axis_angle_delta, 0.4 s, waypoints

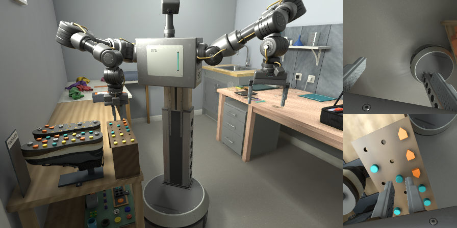R 419 -143 202, 1 0 -100, -51 86 0, 20. L 366 517 327, 0 0 -100, 0 -100 0, 110. Base. Camera 1236 421 569, -89 -31 -34, -33 95 -1

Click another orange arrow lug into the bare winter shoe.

right position: -1.9 2.7 -0.9; rotation: 0.03 0.03 1.00 8.6
left position: 0.0 0.0 0.0
base: 0.0 0.0 0.0
